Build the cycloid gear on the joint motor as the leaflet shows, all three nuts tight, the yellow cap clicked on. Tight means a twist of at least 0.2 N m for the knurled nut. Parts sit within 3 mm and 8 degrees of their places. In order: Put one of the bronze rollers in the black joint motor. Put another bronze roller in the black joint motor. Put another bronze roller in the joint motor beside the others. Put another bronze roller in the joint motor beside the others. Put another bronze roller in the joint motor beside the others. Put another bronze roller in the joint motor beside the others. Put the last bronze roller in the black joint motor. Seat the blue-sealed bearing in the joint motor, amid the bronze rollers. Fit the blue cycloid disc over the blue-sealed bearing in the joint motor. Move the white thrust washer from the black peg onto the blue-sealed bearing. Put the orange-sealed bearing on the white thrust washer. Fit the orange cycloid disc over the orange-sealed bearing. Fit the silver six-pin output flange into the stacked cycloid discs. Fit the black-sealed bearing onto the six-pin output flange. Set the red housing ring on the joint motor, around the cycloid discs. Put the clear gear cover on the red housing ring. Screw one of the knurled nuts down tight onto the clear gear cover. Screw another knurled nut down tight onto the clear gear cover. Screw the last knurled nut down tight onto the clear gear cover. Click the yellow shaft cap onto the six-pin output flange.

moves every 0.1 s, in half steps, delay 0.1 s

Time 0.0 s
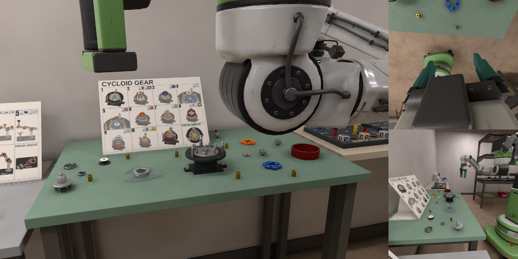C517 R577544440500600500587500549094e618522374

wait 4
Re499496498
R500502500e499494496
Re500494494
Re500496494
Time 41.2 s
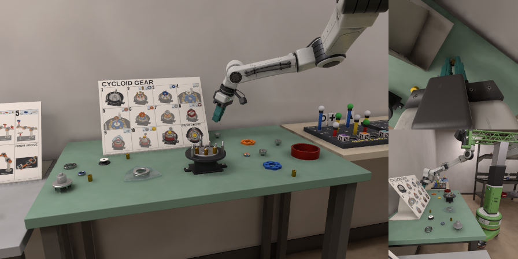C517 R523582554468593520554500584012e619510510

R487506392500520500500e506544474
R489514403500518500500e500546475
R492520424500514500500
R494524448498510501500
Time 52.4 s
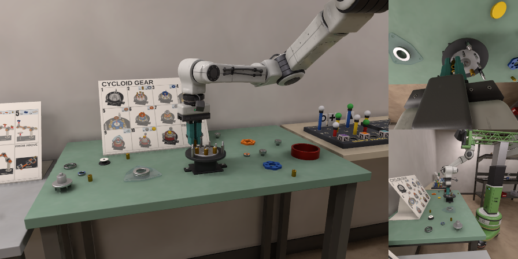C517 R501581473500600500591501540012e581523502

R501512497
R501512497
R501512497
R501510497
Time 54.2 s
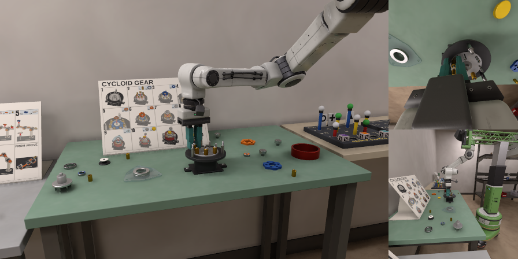C517 R501584473500600500591500541017e582525501

hold
R501478497
R501456497
R499442498
R500438500
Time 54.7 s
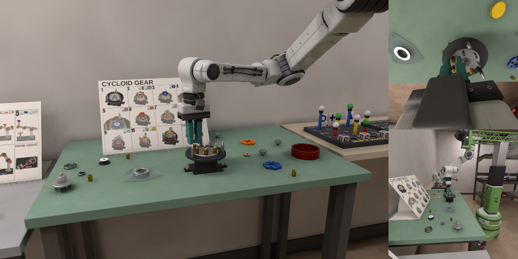C517 R501578472500600500591501540017e581524502

R500446500e490474515
R500458500
R502478499
R502492499
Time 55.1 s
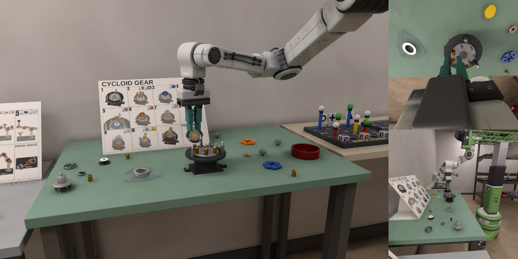C517 R501568472499600500591501541017e580519505

hold
hold
B500501500
B499506500
B497512500
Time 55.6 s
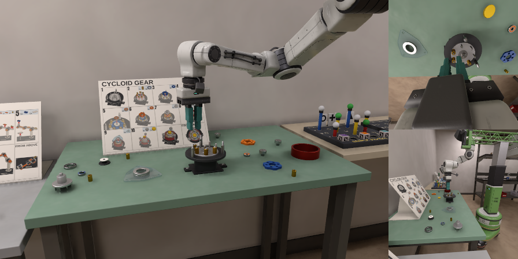C517 R500568472500600500591501541017e580519505

B496518500
B495524500
B494529500
B493534500
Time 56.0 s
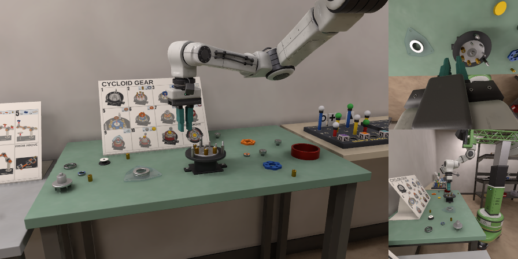C517 R492568468500600499591501541017e573519501

B492539500
B491543499
B490547499
B489549500
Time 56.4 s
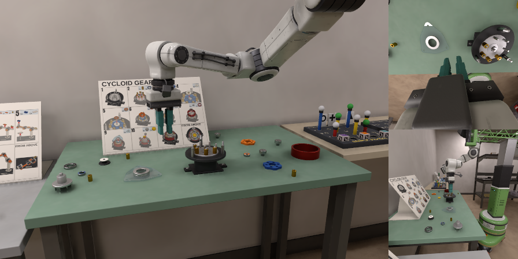C517 R476568460500600500591501540017e558519494

B489550500
B489551500
B489552500
B489551500
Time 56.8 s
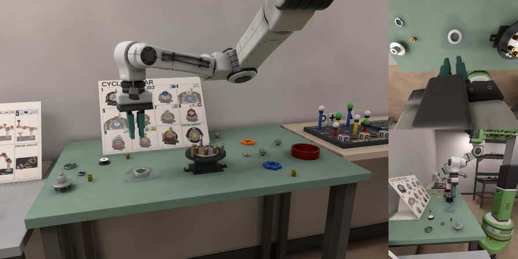C517 R456568450500600500591500540017e538519484

B490549500
B490547500
B491544500
B492540500
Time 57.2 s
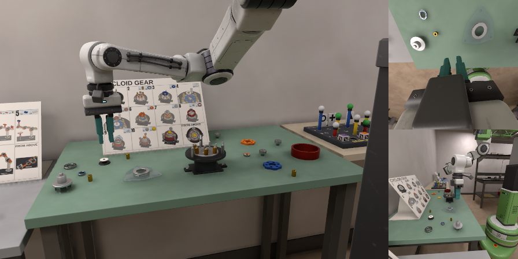C517 R439568442500600500591500540017e518519474

B492536500
B493531500
B495525500
B496519500
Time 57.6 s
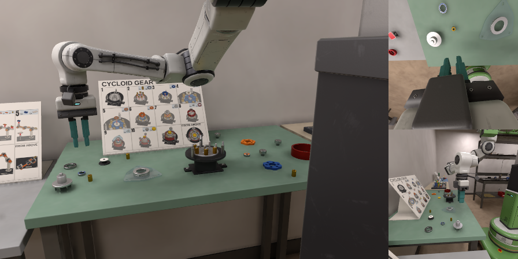C517 R423568434500600500591500540017e504519467

B497513500
B499507500
hold
hold
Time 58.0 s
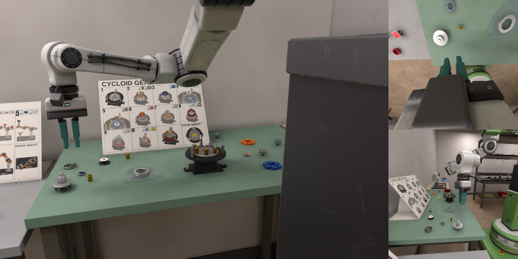C517 R419568432500600500591500540017e498519464

hold
R502518512500504500515
R506538527500508500500
R509560541500512500500
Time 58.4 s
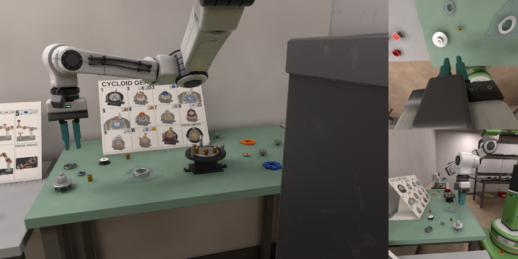C517 R419570434500600500592500539017e499519464

R509572548500514500500
R510576550500514500500e527522491
R510568545500512500500e521516493
R508550535500510500500e515512494
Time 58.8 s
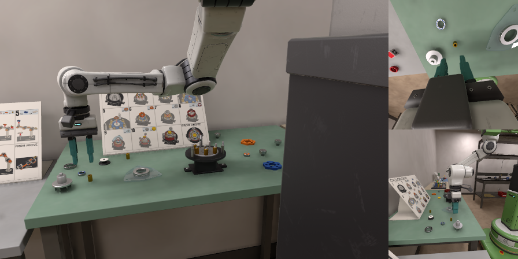C517 R421585444500600499596500529032e504525462

R505534525501506502500
R502518512503504501500
hold
R500498500500500500500
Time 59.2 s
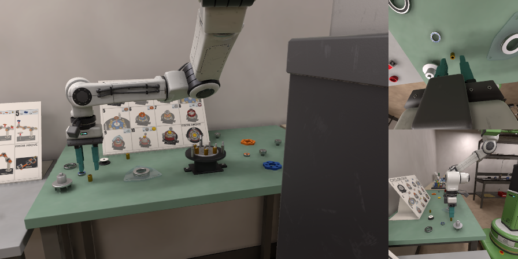C517 R422591448500600500597500525032e507527461

hold
hold
R497518499
R498536501
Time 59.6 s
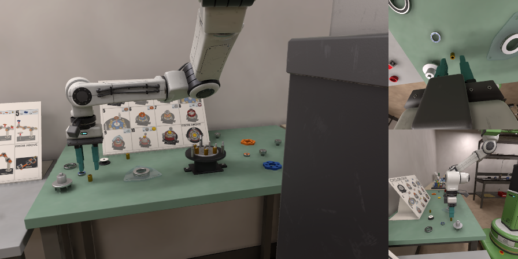C517 R422591448500600500597500526032e507527461

R498540501
R500532500
R501520497
hold
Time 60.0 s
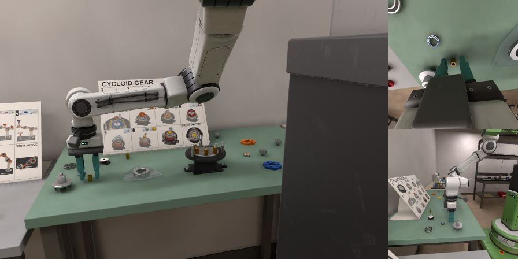C517 R422599448500600500597500526032e506530459

hold
R500498500500500500468
hold
hold
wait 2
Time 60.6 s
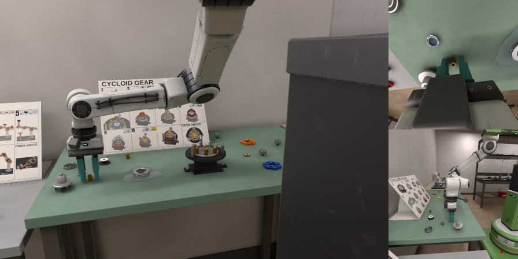C517 R422599448500600500597500526023e506530458

hold
hold
hold
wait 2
R501476502
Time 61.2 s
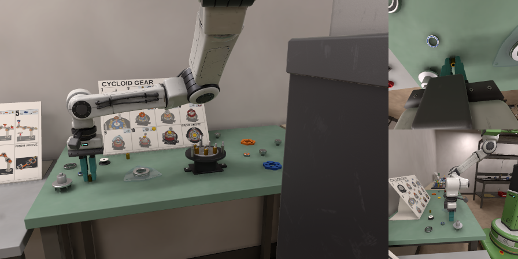C517 R422599448500600500597500526012e506530458

R506450503e507478517
R527432510500504500500e527472524
R551428517500506500500e552476523
R575442527500510500500e578484516
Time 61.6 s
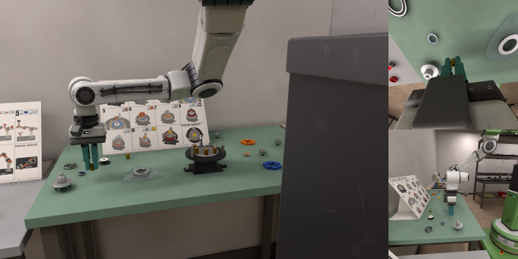C517 R425589450500600500597500524012e509527461

R592462533499512498500e594490507
R600476535499512498500e601490500
R602480534499512498500e603488495
R602480534499512498500e602486488
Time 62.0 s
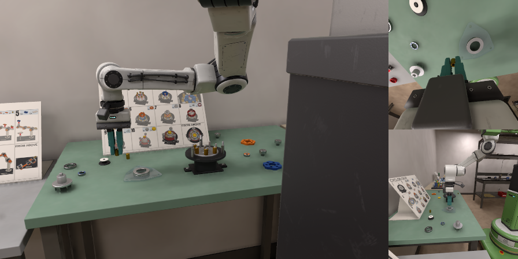C517 R444581456499600500599501516012e528524463

R603480536499512498500e600482482
R603480536499512498500e600480478
R603480536500512500500e597476473
R600480535500512500500e594474467
